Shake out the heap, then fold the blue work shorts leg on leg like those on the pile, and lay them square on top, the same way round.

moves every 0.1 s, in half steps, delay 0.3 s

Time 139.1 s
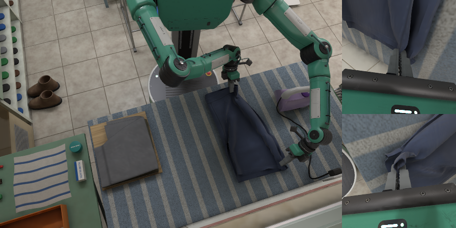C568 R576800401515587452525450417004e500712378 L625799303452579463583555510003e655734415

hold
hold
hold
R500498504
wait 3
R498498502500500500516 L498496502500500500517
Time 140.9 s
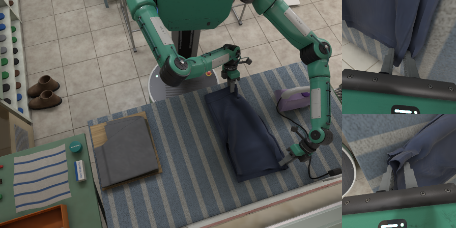C568 R576799403515587452525450417021e500711379 L626799304452579463583555510020e656734416

R489468527514500505500e476522493 L533470514503500486500
R489448515520500505521e469496486 L525448515507500476521
R486430501524500507500e459474480 L509428520509500472500
R483420487526500507540e449468477 L497414524510500470540
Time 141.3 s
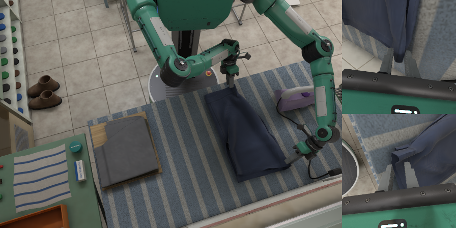C568 R574794409513589457526455415020e498715378 L635795306455582464585551510023e659731418

R481418475528500507536 L487408523510500468533
R478424467526500507540 L479414521510500470540e504444492
R476434465524500507533 L477430521509500472533e497450482
R479454473518500507500 L481452517507500478500e495468486
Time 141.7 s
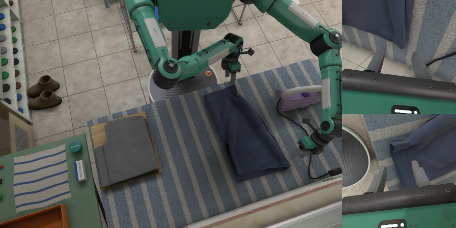C568 R571780408509595472528470409070e488709374 L636781310471591469593534513075e664719420

R489478487 L489476509
hold
hold
hold
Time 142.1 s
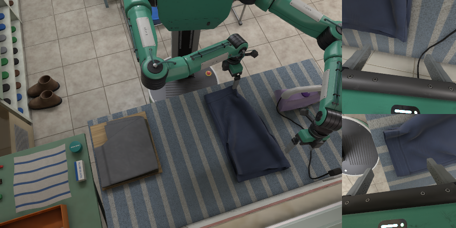C568 R567768401504599487529486405110e480705371 L632768313489596474598516514110e664711418

hold
hold
R496500500 L494498502
hold
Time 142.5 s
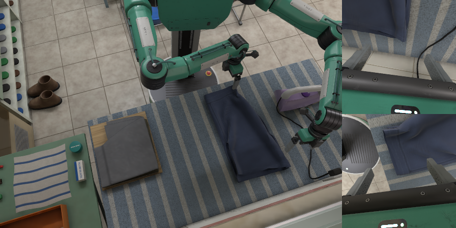C568 R567768401504599487529486405110e480705371 L633768313488596474598516514110e664711418

hold
hold
R496498494500508498500 L496496506500504498467
R493496486502518498500 L495496510500508498500
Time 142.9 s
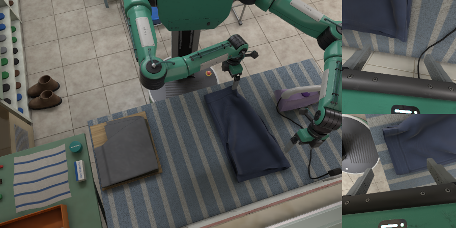C568 R567768401504599487529486405110e480705371 L632768313488596474598516514110e664711418

R489496481502526498500 L493496512502512498500
R489496477502534498500 L491496516502516496500
R489496475504538498500 L491496518502518496500
R487496473504536498500 L491496518502518496500
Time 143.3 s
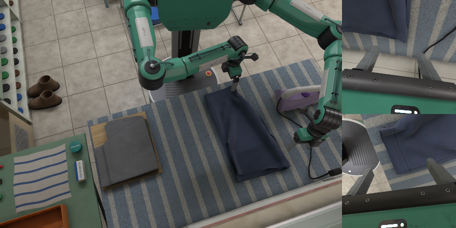C568 R566768398503599487515487402110e478705371 L631768315488596476599514508077e664711418

R487496473502536498500 L489496517500516496500
R487496471502536498500 L489496517500516496500
R489496473502536498500 L491496518502516496500
R489496473502538498500 L491496518502518496500
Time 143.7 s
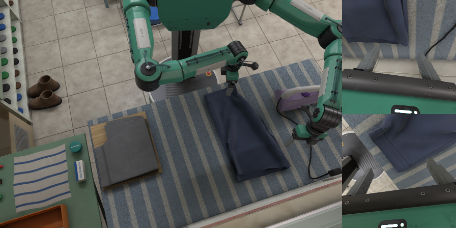C568 R564767392501599489490489401110e474707370 L630768318488597478599512496077e665711420

R489496473504536498500 L491496518502518496500
R487496473504536498500 L493496518502518498500
R487496473502536498500 L491496518502516498500
R487496473502538498500 L491496518500516496500
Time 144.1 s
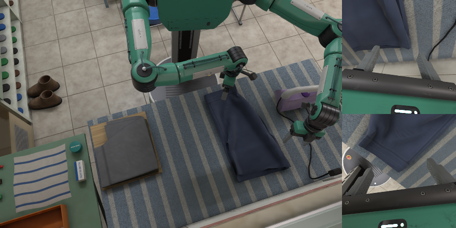C568 R562767385500600492460493409110e471708370 L628767322488597481598509482077e666711421

R487496473502538498500 L491496518500518496500
R487496473502536498500 L491496518502518496500
R489496473502536498500 L491496518502518496500
R489496473504536498500 L491496518502516496500
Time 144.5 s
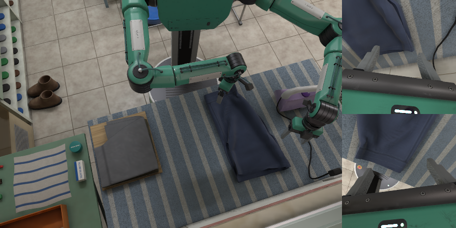C568 R560766379499600494438495421110e467709370 L627767325487598483595507471077e667711422

R489494473504536498500e492500500 L491496518502516496500
R489496473502536498500e490500499 L491496518500518496500
R489496473502536498500e492502500 L491496518500518496500
R489496473502536498467 L493496518502516496500
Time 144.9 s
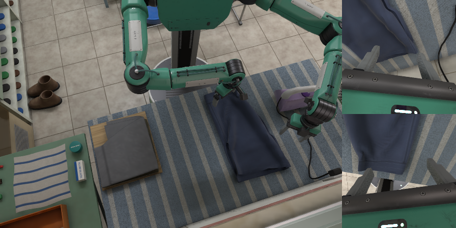C568 R558766373499600497419498441110e465710370 L626767328488598487591505459077e667710423

R489496473502536498500 L493496518502516496500
R491498474502538498500 L491496518502518496500
R493498474500538500500 L491496518502516496500e498492496
R495498472500536500500 L491496518502516496500
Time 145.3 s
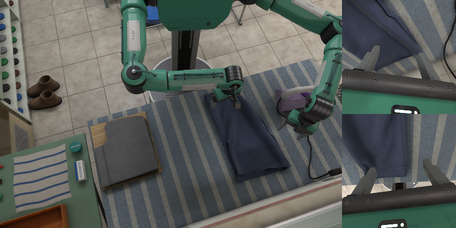C568 R556765367500600499406500465077e462711369 L624767331489599489585503447077e668710424

R495500472500536500500 L493496518500518496500
R495502472500538500500 L491496518500518496500
R495500472498536500500 L491496518502516496500
R497500474498536500500 L491496518502516496500
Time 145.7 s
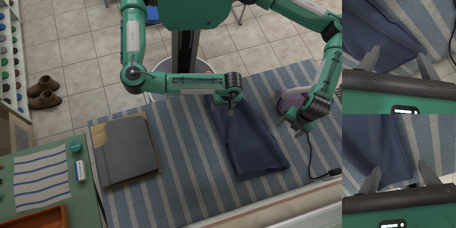C568 R555765360500600500400500493077e462711370 L623766335491599491578502437077e669709424

R497500472500536500500 L491496516502518498500
R497500472500536500500e508498500 L491496516502518498500
R497500474500536500500e506496500 L493496518502516496500
R495500474498536500500 L493496518500516496500
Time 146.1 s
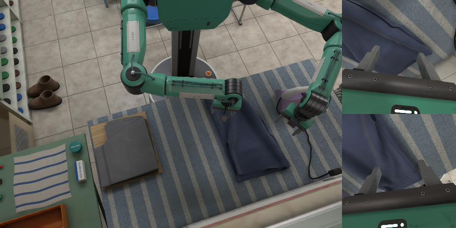C568 R555766354500600500402500521077e463712370 L622766338492599494569501427077e669708425

R495500472498538500500 L491496518500518496500
R497500472500538500500 L491496518502518496500
R497500472500536500500 L493496518502516496500
R497500472498536500500 L493498518502516496500
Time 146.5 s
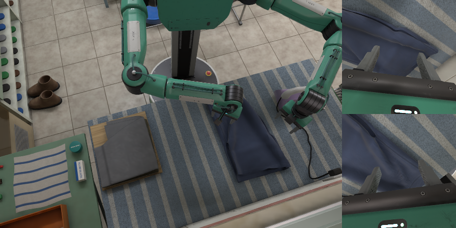C568 R554766348500600500412500547077e464712370 L620766341494600495559500419077e669708426

R495500474498536500500 L491496518502518496500
R495500474500536498500 L491496518502518496500
R495500472500536498500 L491496516500516496500
R497500472500538500500 L491496518500516496500
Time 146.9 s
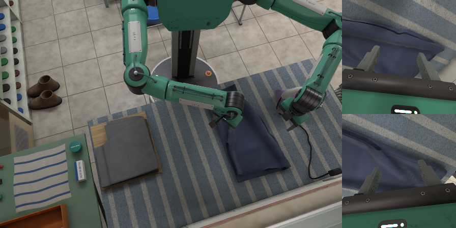C568 R554767341499600500428500569077e465713370 L619765345496600498548500412077e670708426

R497500474500538500500e516496501 L493496518502518496500
R497500478498534500500 L493496516502518496500
R497500480498528500500 L493496514502514498500
R497500484500522500500 L493496510500508498500
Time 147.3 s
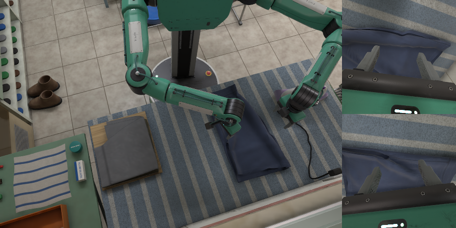C568 R554767335500600501450499587077e467713370 L618765348499600499536499407077e670708427

R497498490500512500500 L496498506500504500500
L496498504500502500500
hold
hold
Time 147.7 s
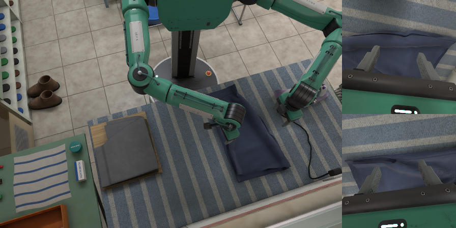C568 R554768331500600500465499594077e469713370 L617765350500600500529500404077e670708427

hold
hold
L500498502
R500498504 L502498502
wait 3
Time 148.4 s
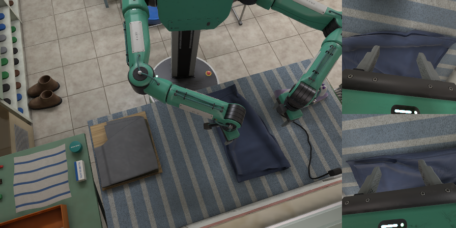C568 R554768331500600500465500594077e469713370 L617765350500600500529500404077e670708427

R504510504500500500495 L496512502500500500495e496500494
R510524507500502500500 L494528502e496504494
R514536509 L492540502
R516542509500504500500 L492546502
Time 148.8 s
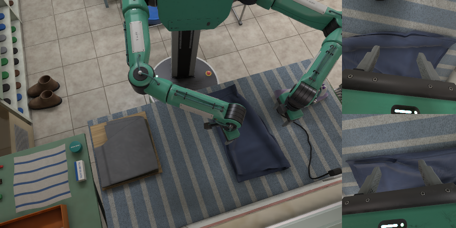C568 R554768331500600500465500594077e470713370 L617765350500600500529500404077e670708427

R518544509 L490550501
R519546511498504498500 L490552501
R519548511498504498500 L492554502
R517550511500504500500 L492552502
